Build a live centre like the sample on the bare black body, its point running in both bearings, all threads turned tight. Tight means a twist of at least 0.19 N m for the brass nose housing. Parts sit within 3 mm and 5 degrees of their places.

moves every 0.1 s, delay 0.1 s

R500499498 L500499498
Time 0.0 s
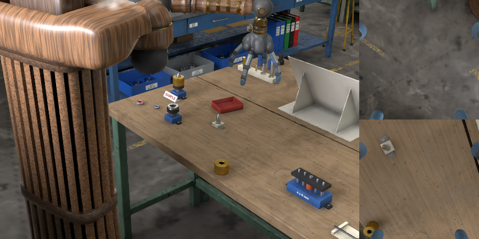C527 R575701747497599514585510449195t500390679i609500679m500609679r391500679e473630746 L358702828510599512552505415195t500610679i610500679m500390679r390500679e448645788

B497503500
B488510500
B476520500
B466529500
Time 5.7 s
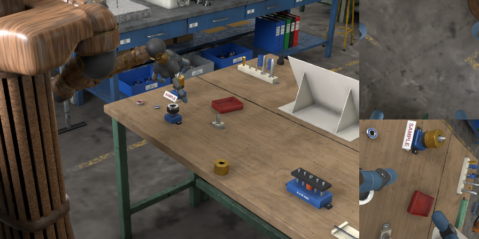C527 R489721785525569568589455512077t500444679i646500657m500541673r354500657e378703704 L316702818510599512552505415195t500610679i610500679m500390679r390500679e407645778

R486512514497485489500t500513493m500496493
R487512513498486489500t500511491m500496496
R487512512498486489500t500510489m500497499
R487512511497486488500t500510493m500499499
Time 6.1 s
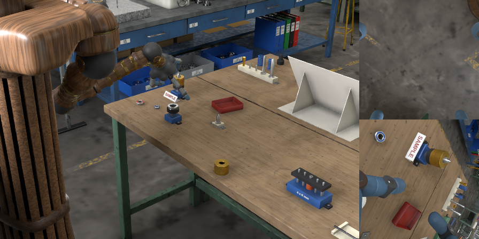C527 R483727791522568570575442533053t500461671i646500657m500533663r354500657e380713697 L316702818510599512552505415195t500610679i610500679m500390679r390500679e407645778

R488513511497486488500t500508498i498500502m500490495r502500502
R489513511496486489500t500497502i499500500m500499500r501500500
R490513510494487490500t500498497e511509497
R491512509492487492500t500501496e511502504
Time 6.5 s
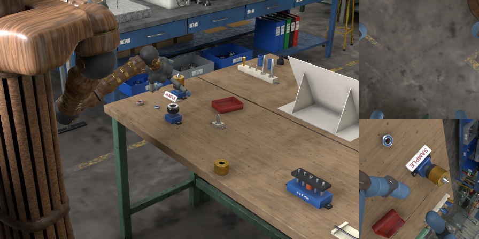C527 R478733797520569569555434551042t500466667i644500660m500528661r356500660e384721691 L316702818510599512552505415195t500610679i610500679m500390679r390500679e407645778

R491511509490488493500i503500497m500496498r497500497e512498510
R493511508487488494500t500509495i501500499m500485491r499500499
R494511507486489496500t500499500i505500495m500501500r495500495
R495510506486490497500t500499500i503500497m500506503r497500497
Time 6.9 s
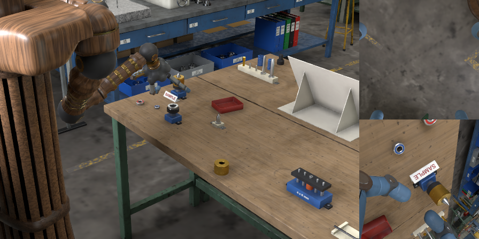C527 R474739801515579560537439571030t500472661i640500663m500522658r360500663e389721694 L316702818510599512552505415195t500610679i610500679m500390679r390500679e407646778

R495509506485490498500i503500497r493500494
R496510505484490499500e511479525
R496510505484491499500i504500497r495500496e510476526
R495510505484491500500r497500497e514478525
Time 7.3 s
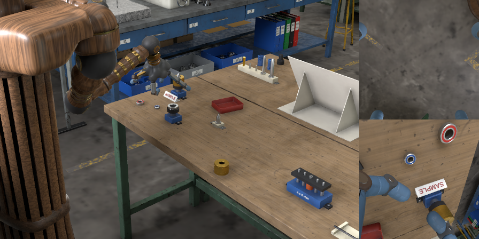C527 R472744803510590542523457587041t500469662i638500665m500530662r355500659e394715702 L316702818510599512552505415195t500610679i610500679m500390679r390500679e407645778

R496511505484491501500r499500499e519480524
R497512504484491502500i505500496
R497513504484492502500i505500496
R498516504485493502500
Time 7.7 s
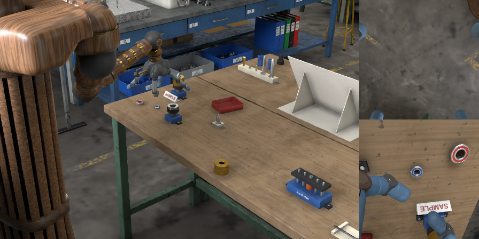C527 R470750805504598519511480597041t500469662i643500660m500530662r354500658e401707712 L316702818510599512552505415195t500610679i610500679m500390679r390500679e407645778

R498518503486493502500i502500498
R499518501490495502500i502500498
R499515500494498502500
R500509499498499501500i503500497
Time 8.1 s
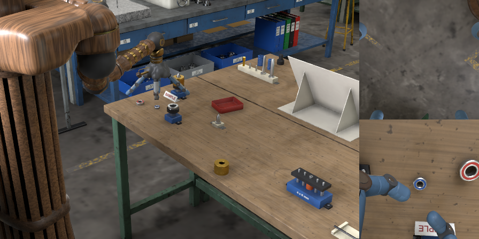C527 R469759806500600501503499600041t500469662i644500660m500530663r354500658e411701719 L316702818510599512552505415195t500610679i610500679m500390679r390500679e407645778

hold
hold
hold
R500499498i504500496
